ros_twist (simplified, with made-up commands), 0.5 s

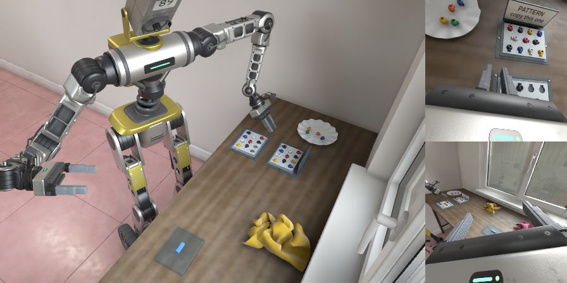R 355 -376 1095, 54 84 -7, 80 -48 36, 110. L 244 485 797, 65 20 -73, 29 -96 0, 21. Base. Camera 1053 -510 1821, -58 47 -67, 60 80 4

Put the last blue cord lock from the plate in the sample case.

right_twist: {linear: {x: 0.000, y: 0.000, z: 0.000}, angular: {x: 0.00, y: 0.00, z: 0.00}}
right_gripper: {position: 0.110}
left_twist: {linear: {x: 0.083, y: 0.088, z: 0.000}, angular: {x: 0.01, y: 0.00, z: 0.70}}
left_gripper: {position: 0.021}
cmd_vel: {linear: {x: 0.000, y: 0.000}, angular: {z: 0.000}}
